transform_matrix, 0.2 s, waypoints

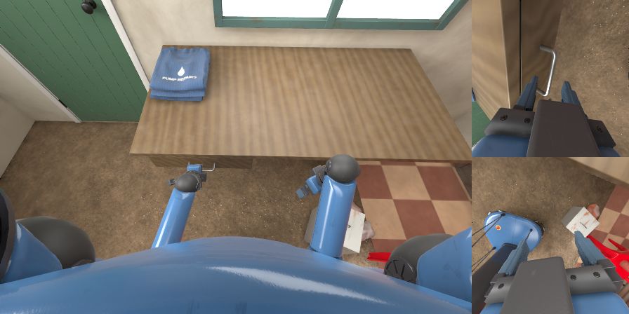R 356 -257 902, 14 -1 -99, 47 -88 7, 94. L 462 180 755, 57 1 -82, -82 -1 -57, 49. Base. Camera 95 3 1595, 47 2 -88, 4 -100 0
right matrix: 0.870 0.474 0.137 0.356 0.480 -0.877 -0.008 -0.257 0.116 0.073 -0.991 0.902; gripper: 0.094
left matrix: 0.017 -0.821 0.571 0.462 -1.000 -0.014 0.011 0.180 -0.001 -0.571 -0.821 0.755; gripper: 0.049
base: 0.000 0.000 0.000

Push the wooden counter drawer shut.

right matrix: 0.870 0.474 0.137 0.356 0.480 -0.877 -0.008 -0.257 0.117 0.073 -0.991 0.902
left matrix: 0.035 -0.840 0.542 0.446 -0.999 -0.034 0.012 0.182 0.008 -0.542 -0.840 0.778; gripper: 0.062
base: 0.000 0.000 -0.001
